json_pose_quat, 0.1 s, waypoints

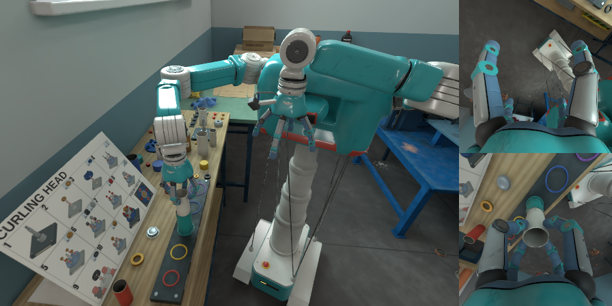R 554 -257 173, -1 1 -100, -31 95 1, 36, tips 0 -24 123, 25 0 123, 0 26 122, -25 0 123. L 418 -22 356, 0 0 -100, 0 -100 0, 126, tips 0 73 123, 73 0 123, 0 -73 123, -73 0 123. Base. Camera 930 87 663, -73 -37 -57, -46 89 2
{"right": {"position": [0.554, -0.257, 0.173], "rotation": [0.003, 0.158, -0.987, -0.007], "gripper": 0.036, "thumb": [0.000, -0.024, 0.123], "index": [0.025, 0.000, 0.123], "middle": [0.000, 0.026, 0.122], "ring": [-0.025, 0.000, 0.123]}, "left": {"position": [0.418, -0.022, 0.356], "rotation": [0.000, -1.000, 0.000, 0.001], "gripper": 0.126, "thumb": [0.000, 0.073, 0.123], "index": [0.073, 0.000, 0.123], "middle": [0.000, -0.073, 0.123], "ring": [-0.073, 0.000, 0.123]}, "base": [0.000, 0.000, 0.000]}

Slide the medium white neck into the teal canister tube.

{"right": {"position": [0.554, -0.257, 0.159], "rotation": [0.003, 0.156, -0.988, -0.002], "gripper": 0.021, "thumb": [0.000, -0.017, 0.120], "index": [0.015, 0.000, 0.120], "middle": [0.000, 0.016, 0.119], "ring": [-0.015, 0.000, 0.119]}}
